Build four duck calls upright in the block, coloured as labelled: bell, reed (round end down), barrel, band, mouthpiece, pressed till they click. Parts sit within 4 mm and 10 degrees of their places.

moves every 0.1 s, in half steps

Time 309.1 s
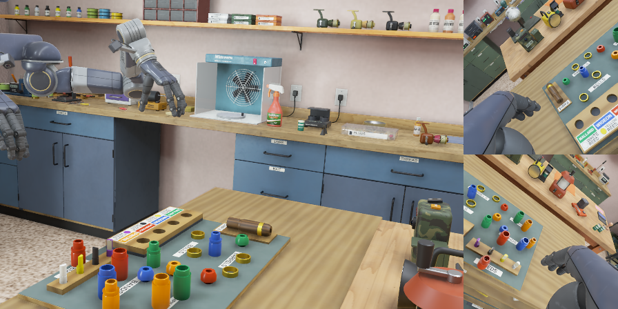C512 R388556500500600500589500453096t515488623i521606624m504606625r487607622l472604602e305552497 L452546601500600500411500547096t515512623i521394624m504394625r487393622l472396602e420534681

R499498502 L499498502
B502502500
B509508500
B518517500
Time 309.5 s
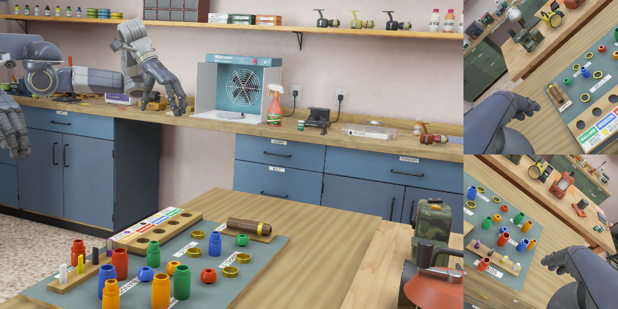C512 R390555501500600500588500453096t515488623i521606624m504606625r487607622l472604602e307552497 L454545602500600500412500547096t515512623i521394624m504394625r487393622l472396602e422534681

L507504505 B527525500
B534532500
B540538500
B544541500
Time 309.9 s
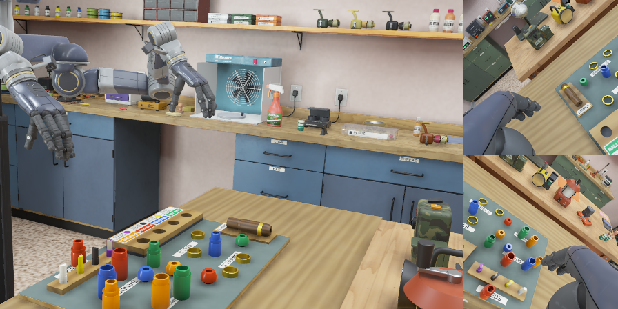C512 R410556506500600500589500454096t515488623i521606624m504606625r487607622l472604602e326552502 L473546607500600500411500546096t515512623i521394624m504394625r487393622l472396602e440534687

B546543500
B546543500
B545542500
B542540500
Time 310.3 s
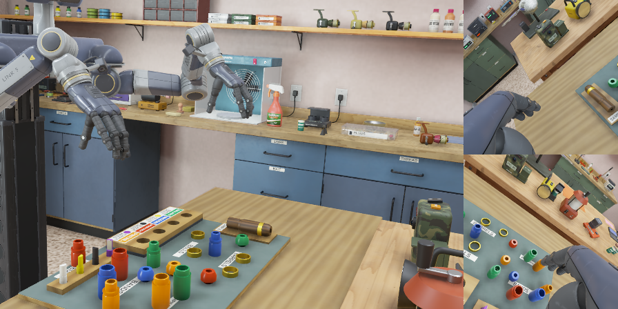C512 R439556514500600500589500453096t515488623i521606624m504606625r487607622l472604602e353552510 L503546615500600500411500547096t515512623i521394624m504394625r487393622l472396602e467534694

B537535500
R494498501 B531529500
B524522500
B515514500
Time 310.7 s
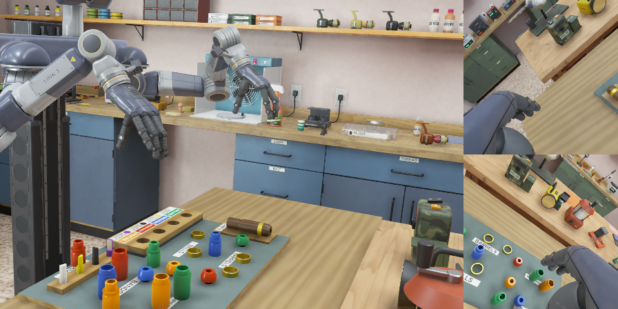C512 R456555519500600500588500453096t515488623i521606624m504606625r487607622l472604602e371552515 L520546620499600500411500547096t515512623i521394624m504394625r487393622l472396602e486534699

B506506500
hold
hold
hold
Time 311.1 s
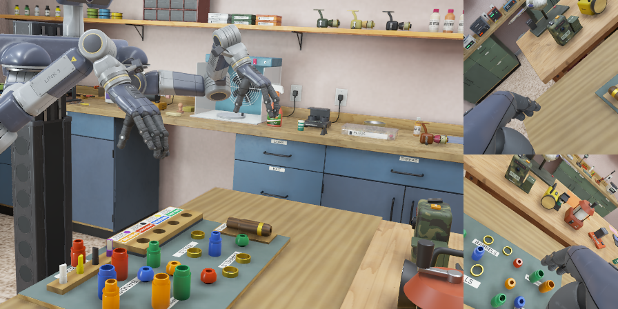C512 R456555519500600500588500453096t515488623i521606624m504606625r487607622l472604602e373552515 L519545620500600500412500547096t515512623i521394624m504394625r487393622l472396602e488534700

hold
hold
hold
hold
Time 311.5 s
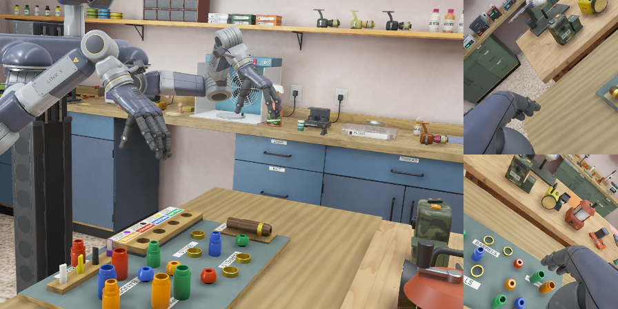C512 R457556519500600500589500454096t515488623i521606624m504606625r487607622l472604602e373552515 L520546620500600500411500547096t515512623i521394624m504394625r487393622l472396602e488534700

hold
hold
hold
Rr500499500
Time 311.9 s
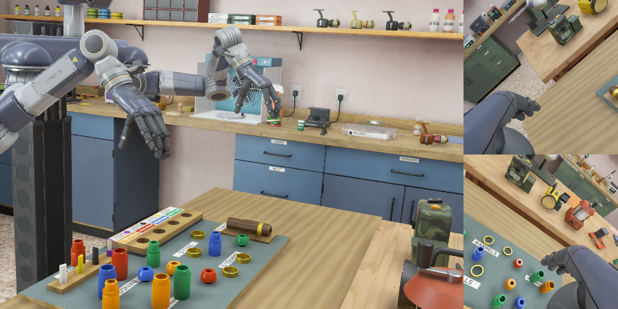C512 R457555519500600500589500453096t515488623i521606624m504606625r487607622l472604602e373552515 L520546620500600500411500547096t515512623i521394624m504394625r487393622l472396602e488534700

Ri501500500m501500500r500482501l500495503
Ri502500500r501452490l503467506
Rm502500500r502437461l507440489
Ri502500500r502455449l507442460
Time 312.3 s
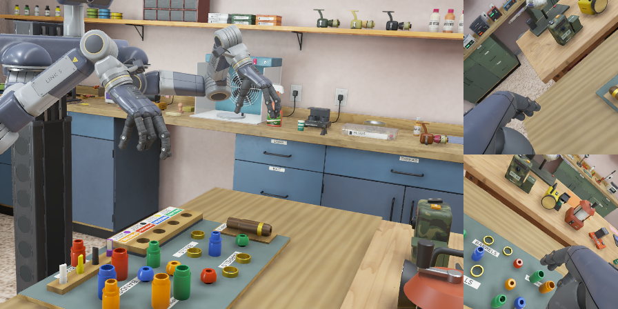C512 R457555519500600500589500453096t515488623i523605624m505606625r489547599l477556602e373552515 L520546620500600500411500547096t515512623i521394624m504394625r487393622l472396602e488534700

Rl502470454
Rr501498480l500494469
Rl501501489
R497500501500498500500t500503501i500494501m500497500r500500495l501500496
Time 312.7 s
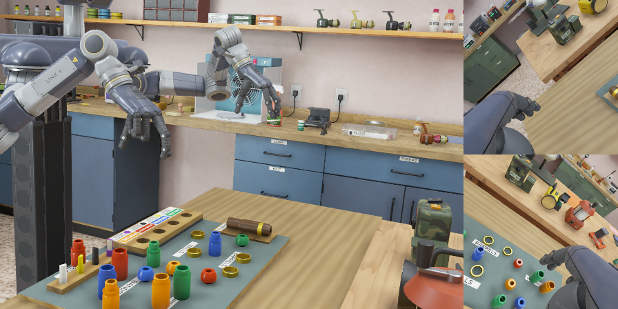C512 R457556519500600500589500454096t515488623i524605624m506606625r490540568l478539561e373552515 L520546620500600500411500547096t515512623i521394624m504394625r487393622l472396602e488534700

R491508499500486500500t500511501i500485501m500488500 L504500512500498500500
R482522498500472500500t500511501i500486501m500488500 L512500525500494500500
R467542495500466500500t500512500i500489500m500488500 L518498541500488500500
R452562489500464500500t500511500i500489500m500488500 L523498552500486500500
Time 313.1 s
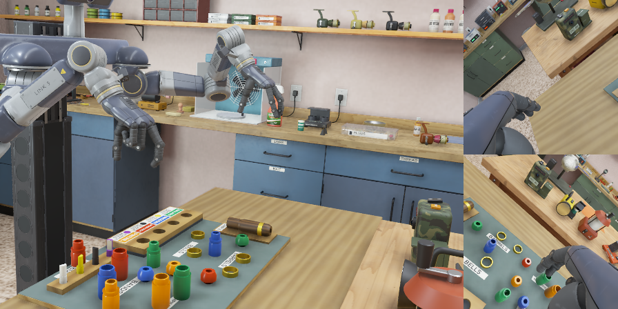C512 R452563518499600500596501473074t515501624i524589626m506592625r490540566l479539560e368558517 L523546627500600500409500541096t515512623i521394624m504394625r487393622l472396602e487535703

R445572484500464500500t500513500i500489500m500488500 L525498559500486500500
R444574486500464500500t500514500i500489500m500488500e439562533 L525498559500486500500e488502535
R444574486500464500500t500511500i500495500m500493500e443554536 L519500550500488500500
R444574486500464500500t500503500i500496500m500495500e451552539 L511500537500490500500
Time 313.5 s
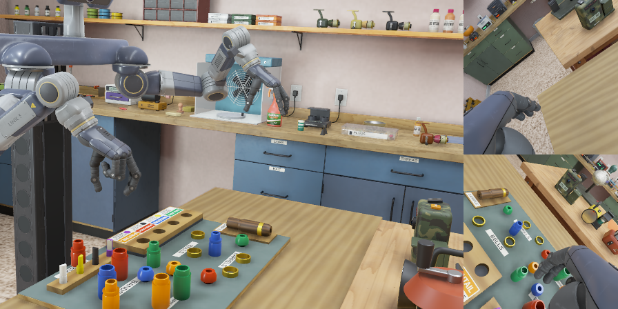C512 R441577515500600500600500496049t515515624i524577626m506580625r490540566l479539560e354572524 L528546637499600500406499533096t515512623i521394624m504394625r487393622l472396602e484536710

R445576484500464500500t500502500m500496500e458546539 L505498521
R445576484500464500500t500504499i500496499m500497499e462538537
R445574484500464500500t500501500i500500499m500498500
R447570485498464499500t500505499i500497499m500497499l500500499
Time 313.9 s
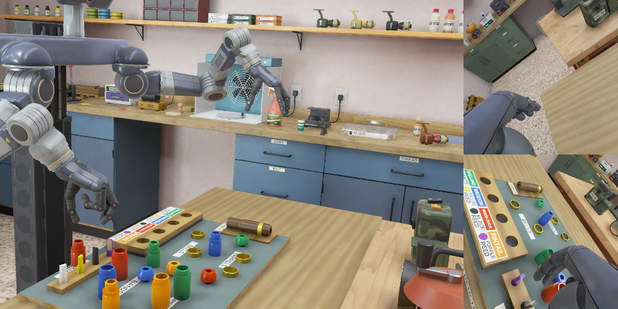C512 R428596511500600500596500527042t515518624i524575625m506576625r490540566l479539560e346581533 L529545639499600500405499531096t515512623i521394624m504394625r487393622l472396602e484536711

R459552489498464499500t500499500i500502500m500500501l501500500
R473532494500464500500
R487516498499476502500i500502501 L499500502
hold
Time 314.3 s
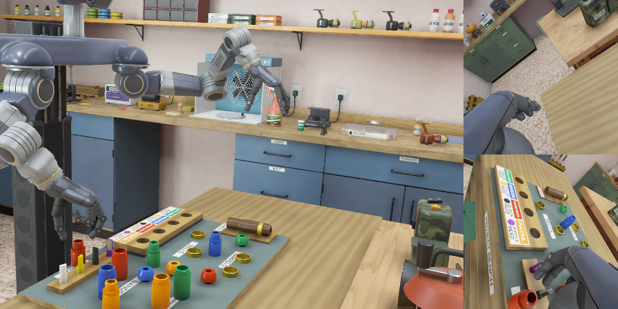C512 R423603509500600500589500546043t515518624i524576625m506576626r490540566l479539560e345582535 L529546639499600500405499531096t515512623i521394624m504394625r487393622l472396602e484536711

hold
hold
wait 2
R497498501 L496498502
hold
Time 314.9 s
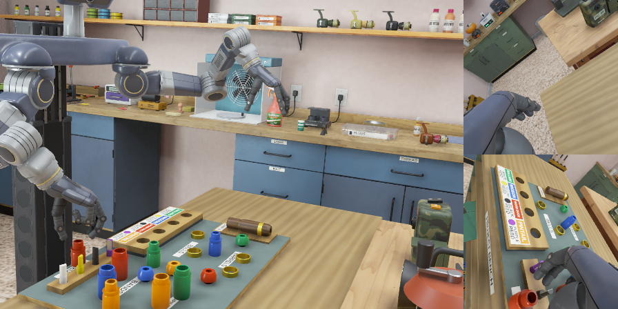C512 R423603509500600500589500546043t515518624i524576626m506576626r490540566l479539560e345582535 L529546639499600500405499531096t515512623i521394624m504394625r487393622l472396602e484536711

L498498503
hold
hold
R501510503
R502522501
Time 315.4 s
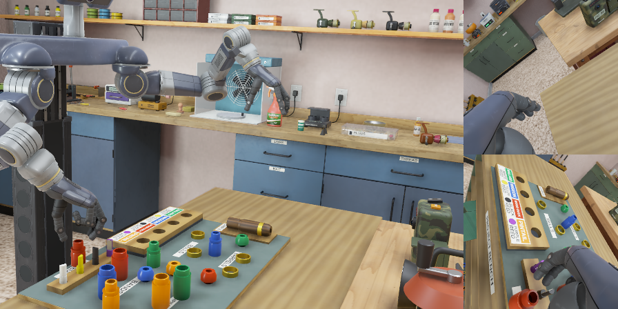C512 R423604509500600500589500546043t515518624i524576626m506576626r490540566l479539560e345583535 L529545640499600500405499531096t515512623i521394624m504394625r487393622l472396602e484536711

R500532500
R500536500t500504501i500495500m500495500
R499532502i500494500m500494500
R499526502t500505500i500494499m500494499e497506505
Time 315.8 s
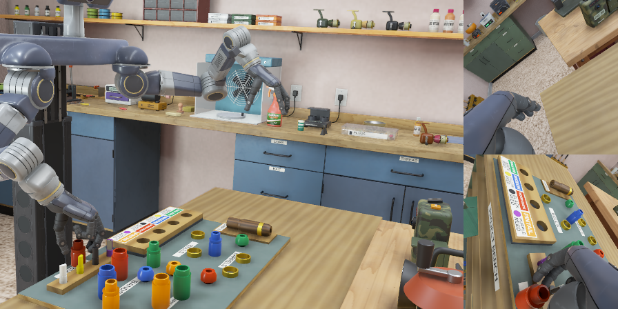C512 R423611509500600500589500546035t515521625i524571626m506571626r490540566l479539560e345586538 L529545640499600500405499531096t515512623i521394624m504394625r487393622l472396602e484536711

R499514502t500505500i500494500m500494500
Rt500505500i500495500m500494500
Rt500504500i500496500
Rt500505500i500494500m500494500
Rt500506498i499497499m500497498
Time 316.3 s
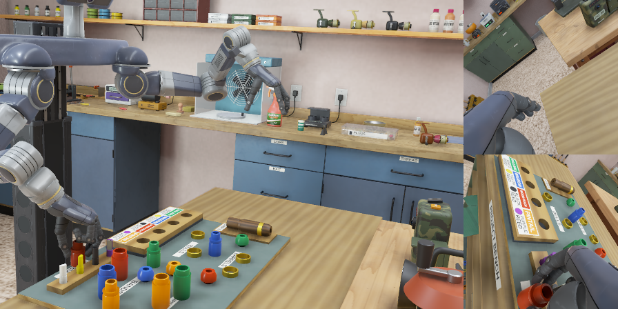C512 R423613509500600500589500546026t515525625i524566626m506565626r490540566l479539560e344586538 L529545640499600500405499531096t515512623i521394624m504394625r487393622l472396602e484536711

Rt501519494i499492497m500492496r500500498l500500498
Rt503530489i498487495m500487493r500500497l500500497
Rt503532488i498484495m500485494
Rm499485493r500500497l501500497
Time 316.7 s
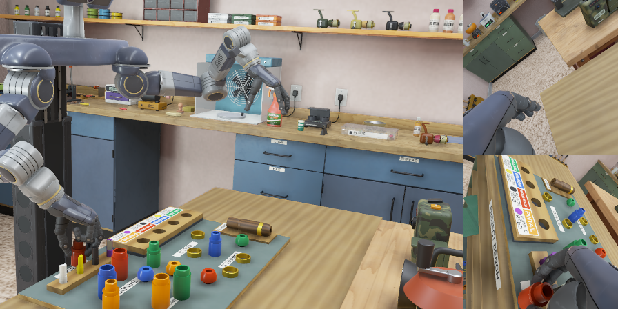C512 R423613509500600500589500546023t515527624i524565625m507565625r490540564l479539557e344586538 L529545639499600500405499531096t515512623i521394624m504394625r487393622l472396602e484536711

Rr500500497
R499496502l501501498
R499484502500502500500r500500497l500500498
R501466503500506500500
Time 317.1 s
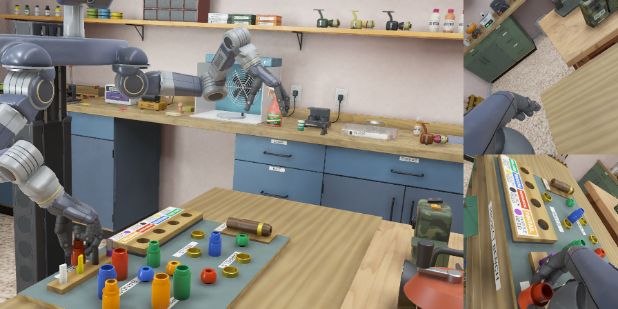C512 R423611509500600500589500545022t515527624i524565625m505564625r490540561l479540554e344586538 L529545639499600500405499531096t515512623i521394624m504394625r487393622l472396602e484536711

R506442512500510500500r500501497l500500498
R517426524501512498500
R533430540501512498500
R548446554500512500500i497484494r500501498l500501499e521486480
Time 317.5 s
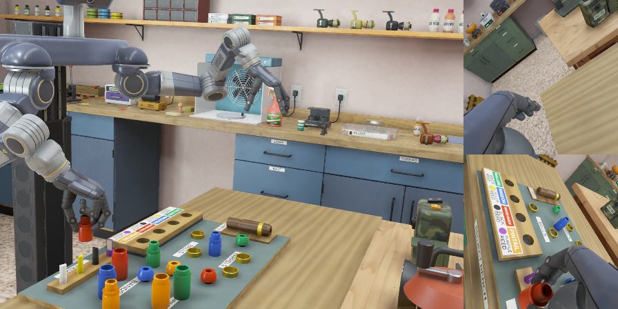C512 R428598514501600500593499538022t515527624i524565625m505564625r490541558l479540552e346583534 L529545639499600500405499531096t515512623i521394624m504394625r487393622l472396602e484536711

R556470567500512500500e525494488
R561492574500512500500e534506497
R563506575501514498500t504531488m500485494r500502499l500501499e537514503
R563516575501514498500
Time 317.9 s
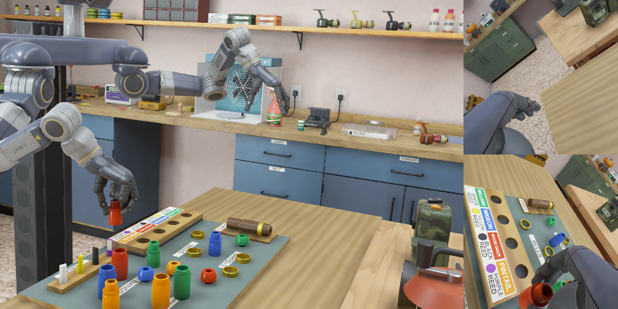C512 R441595529500600500596500529022t515527624i524565625m505564625r490542556l478541551e353583533 L529545640499600500405499531096t515512623i521394624m504394625r487393622l472396602e484536711

R559524572501514498500
R561528571501512498500
R559530570501512498500
R554530563501512498500e539514510
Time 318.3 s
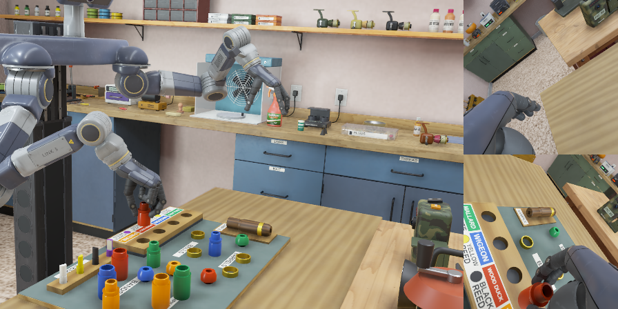C512 R455601545501600501598499519022t515527624i524565625m506564625r490543556l478541551e362588535 L529545640499600500405499531096t515512623i521394624m504394625r487393622l472396602e484536711

R539524549501512498500
R525516531500508500500
R509508516500504500500
R501502503
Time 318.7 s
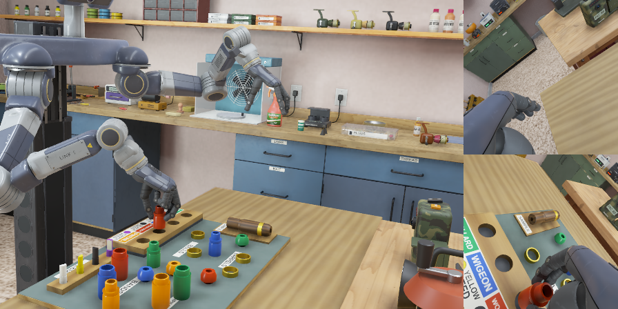C512 R461605552501600501599499513022t515527624i524565625m506564625r490543556l478541551e367589537 L529546640499600500405499531096t515512623i521394624m504394625r487393622l472396602e484536711

hold
hold
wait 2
R497500501
R497504501
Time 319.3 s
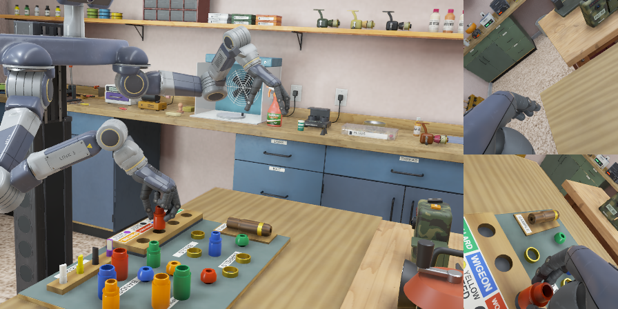C512 R461605552501600501599499513022t515527624i524565625m506564625r490543556l478541551e367589537 L529545640499600500405499531096t515512623i521394624m504394625r487393622l472396602e484536711

R497506501
R498508499
R498508499
R497508501
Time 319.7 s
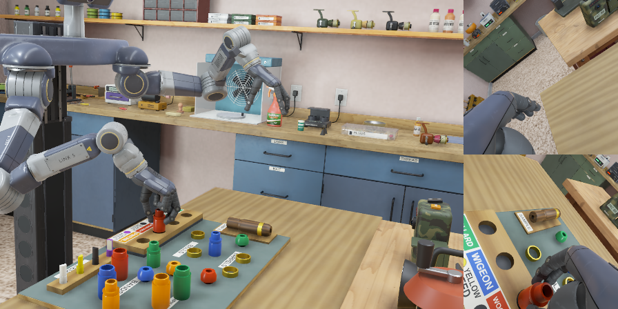C512 R461607552501600501599499513022t515527624i524565625m506564625r490543556l478541551e366590538 L529545640499600500405499531096t515512623i521394624m504394625r487393622l472396602e484536711

R499508502
R499508502
R497510501t502531488
R497510501
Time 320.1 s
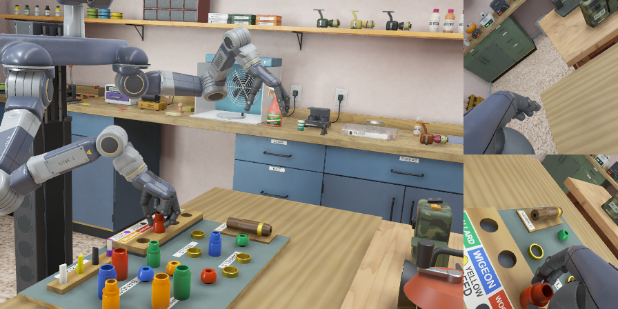C512 R461610552501600502599499513022t515527624i524565625m506564625r490543556l478541551e366591539 L529546640499600500405499531096t515512623i521394624m504394625r487393622l472396602e484536711

R497508501
R497508501
R498508499
R500508500
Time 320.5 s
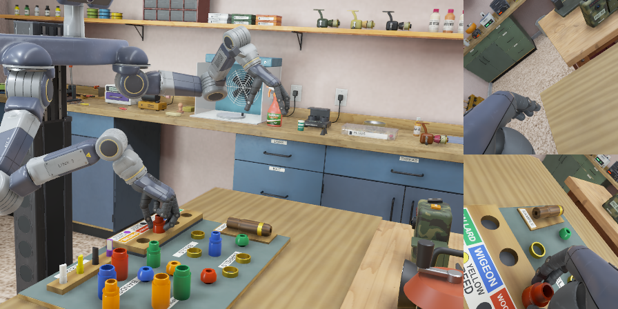C512 R461611552501600502599499513022t515527624i524565625m506564625r490543556l478541551e365592540 L529545640499600500405499531096t515512623i521394624m504394625r487393622l472396602e484536711

R497498501
R497498501
R500500500
hold
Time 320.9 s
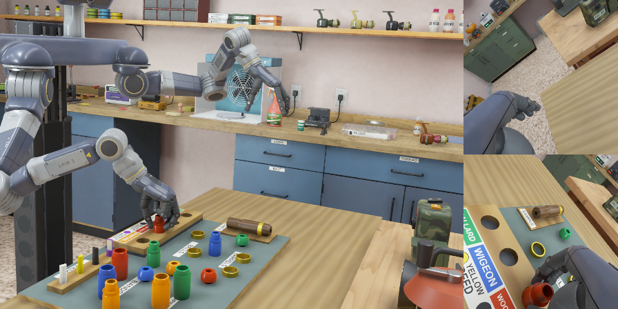C512 R461611552501600502599499513022t514527624i524565625m506564625r490543556l478541551e365592540 L529546640499600500405499531096t515512623i521394624m504394625r487393622l472396602e484536711

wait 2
R499500502t503528490i498485495m500487494
Rt501513497i499493498m500494498
Rt500499500i500501500m500501500
R497498501t500498500i500502500m500502500
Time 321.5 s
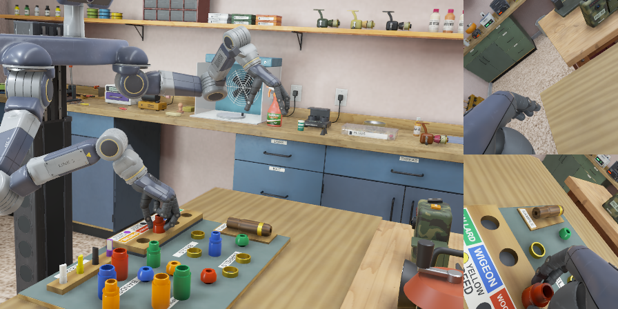C512 R461611552501600501599499513024t514526624i524565625m506565625r490543556l478541551e365592540 L529545640499600500405499531096t515512623i521394624m504394625r487393622l472396602e484536711

Rt500498500i500503500m500503500
Rt500497500i500504500m500503500
Rt500495500i500506500m500506500r500499502l500499502
Rt501497500i500504500r500498506l501498505
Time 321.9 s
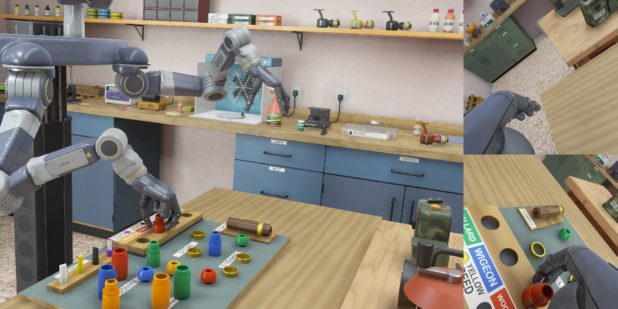C512 R461611552501600501599499513032t514522624i524570625m506569625r490543556l478541551e365592540 L529545640499600500405499531096t515512623i521394624m504394625r487393622l472396602e484536711

Rr500499505l500499504
Rr500499503
R499496502t500497500i500504500m501503500r500500502l500500502
R499480502
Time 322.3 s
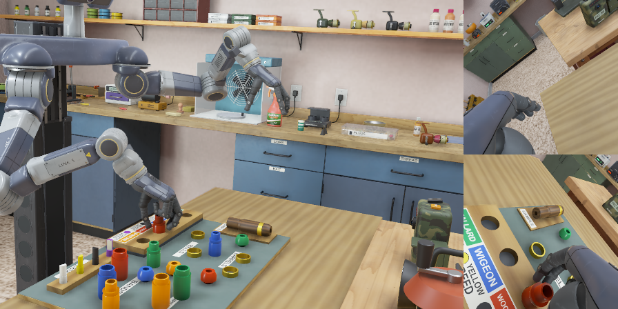C512 R461611552501600502599499513038t515521624i524573625m506573625r490541561l478540555e365592540 L529545640499600500405499531096t515512623i521394624m504394625r487393622l472396602e484536711

R498460499r500500502
R497446493500502500500m500501500r499500502l500500502
R496438481500504500500
R493448449498508499500r500500502
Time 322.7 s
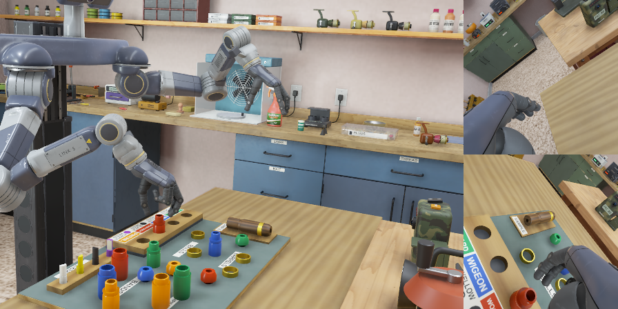C512 R461600550501600501599499511043t515518624i524576625m507576625r490541564l478540558e369587535 L529545640499600500405499531096t515512623i521394624m504394625r487393622l472396602e484536711

R489464417500510500500l501500501
R487482399500512500500e483474476
R487492392500512500500r500499501
R487500392500512500500l500499501
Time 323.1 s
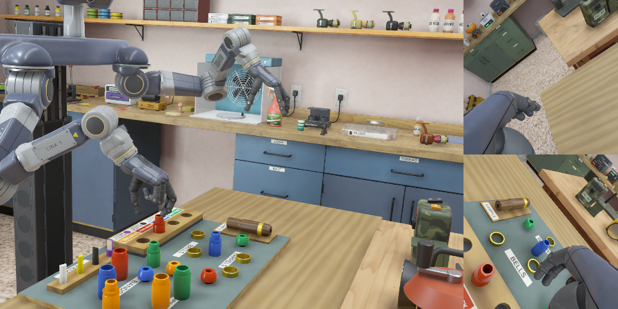C512 R459595529501600501600499503043t515518624i524576625m506576625r490541565l479540559e366582530 L529546640499600500405499531096t515512623i521394624m504394625r487393622l472396602e484536711

R489502393500512500500
R487504392497512501500
R486506393497510501500e498474482
R488506394498510499500e502470480
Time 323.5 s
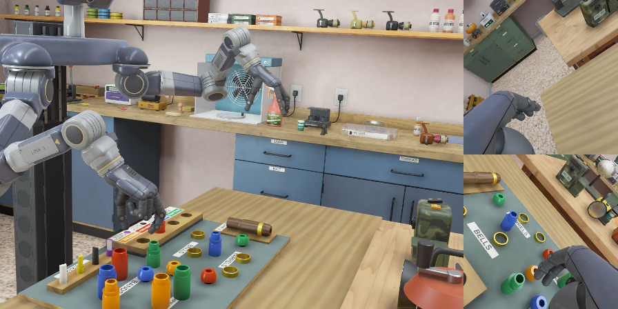C512 R457596506500600501600500495043t515518624i524576625m506576625r490540566l478539560e364578527 L529545640499600500405499531096t515512623i521394624m504394625r487393622l472396602e484536711

R489504393498512499500
R489504393500512500500
R488504394499512502500
R488508397497512501500
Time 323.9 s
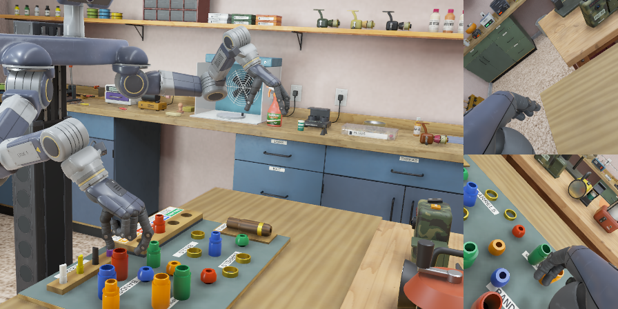C512 R454597482500600501599500486043t515518624i524576625m506576625r490540566l478539560e367571523 L529545639499600500405499531096t515512623i521394624m504394625r487393622l472396602e484536711

R489514403497512501500
R491520428498510499500
R494522459498508499500
R496514485
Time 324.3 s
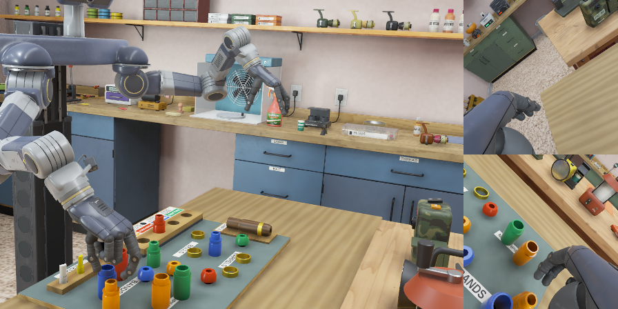C512 R452602465500600501598500478043t515518624i524576625m506576625r490540566l478539560e372567521 L529545639499600500405499531096t515512623i521394624m504394625r487393622l472396602e484536711

hold
hold
hold
hold
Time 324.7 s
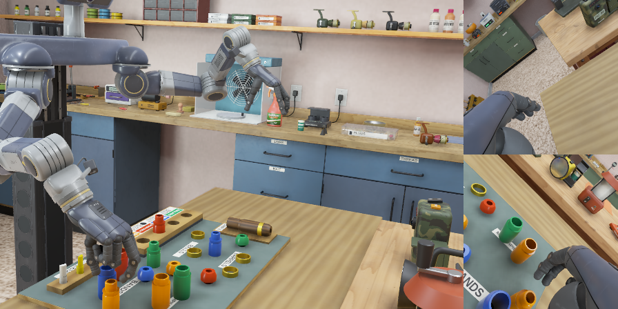C512 R452602465501600500598499478043t515518624i524576625m506576625r490540566l478539560e372567521 L529545640499600500405499531096t515512623i521394624m504394625r487393622l472396602e484536711

R499510502
R498522503e499504502
R499532504
R499536502t500504500i500496500m500496500
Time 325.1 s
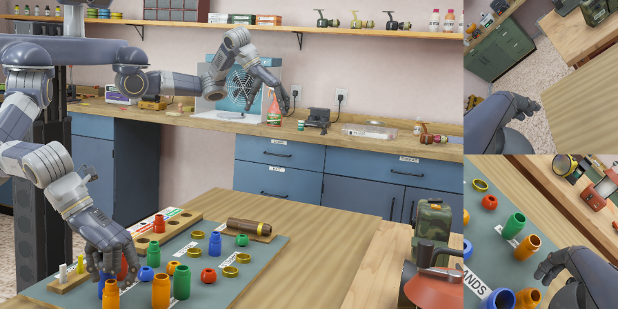C512 R452607465500600500598500478043t515518624i524576625m506576625r490540566l478539560e372568521 L529545639499600500405499531096t515512623i521394624m504394625r487393622l472396602e484536711

R499534502t500505500i500495500m500495500
R499526502m500495500
R498514503t500504500i500495500m500495500
Rt500503500i500496500m500495500
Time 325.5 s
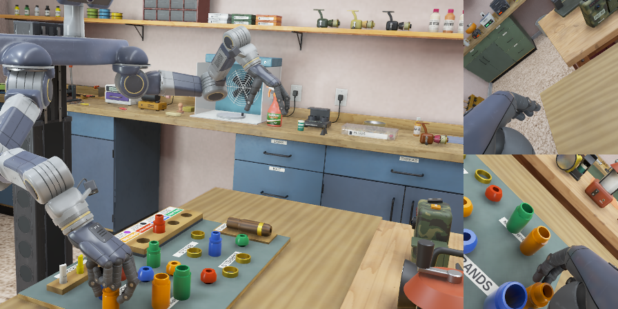C512 R452613465500600500598500478032t515523624i524571625m506570625r490540566l478539560e372571523 L529545639499600500405499531096t515512623i521394624m504394625r487393622l472396602e484536711

Rt500503500i500495500m500495500
Rt500504500i500495500m500495500
Rt500499500i500495500m500499500
Rt500501500i499500500m500499499
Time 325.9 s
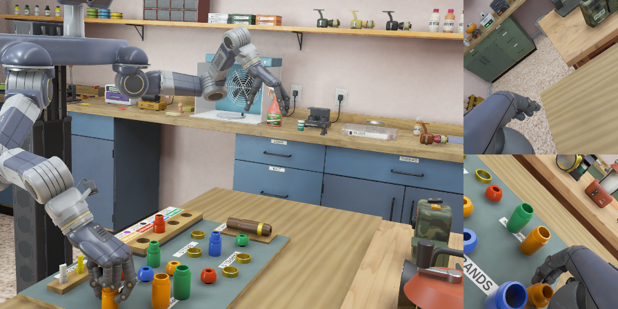C512 R452613465501600500598500478027t515524625i524566626m506566626r490540566l478539560e372571523 L529545640499600500405499531096t515512623i521394624m504394625r487393622l472396602e484536711

Rt501514496i499495498m500494497r500500499l501501499
Rt503527492i498490497m499488495r500500497l501500497
Rt504533488i498485495m499485494
Rt503531489m499484494r500500497l501500497
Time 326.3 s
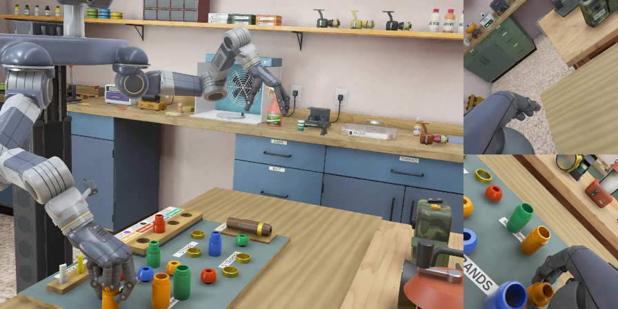C512 R452613465500600500598500478023t515527624i524566625m506565625r490540564l479539557e372571523 L529545639499600500405499531096t515512623i521394624m504394625r487393622l472396602e484536711

R499494502i498484494m500484493r500500497l501500497
R499480502
R499462504i498484495m499484493r500500497l500500498
R499434509t503531488r500500497l500500498
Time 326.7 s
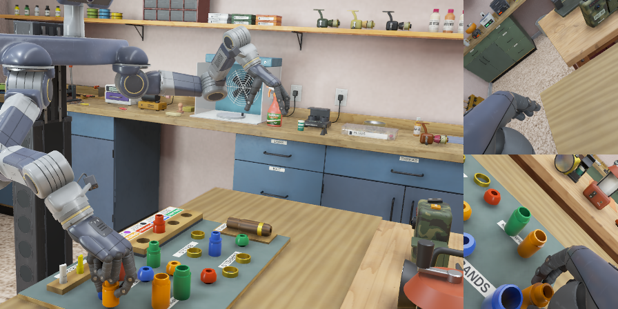C512 R452609465501600500598499478023t515527624i524565625m507565625r490540560l479539554e372569522 L529545639499600500405499531096t515512623i521394624m504394625r487393622l472396602e484536711

R498410513
R499400526t504531488i497485495r500501498l500501498e490466483
R499404540e486470485
R499422562e485488494
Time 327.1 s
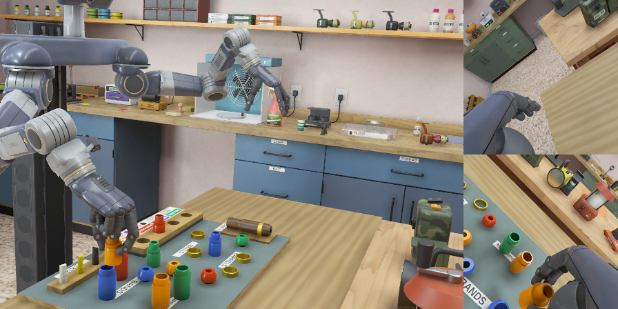C512 R452589470501600500598499478022t515527624i524565625m505564625r491540558l479540552e369564519 L529545639499600500405499531096t515512623i521394624m504394625r487393622l472396602e484536711

R501444580r499501499l500501499e482504502
R502476593e480524511
R501502600501500498500e481536516
R503522602r500501499l500501499
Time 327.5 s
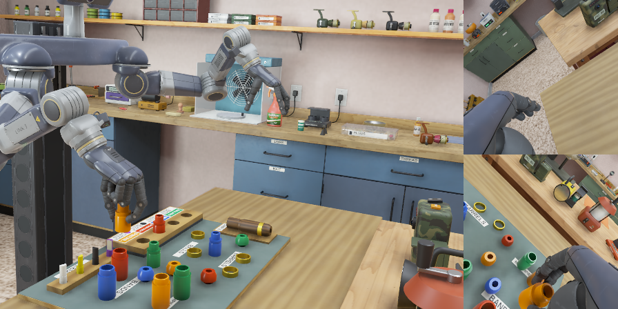C512 R453583490501600499597499478022t515527624i524565625m505564625r490541557l478541551e364568521 L529546640499600500405499531096t515512623i521394624m504394625r487393622l472396602e484536711

R503534599
R501540598
R502542596r500502499
R500542595e490542532
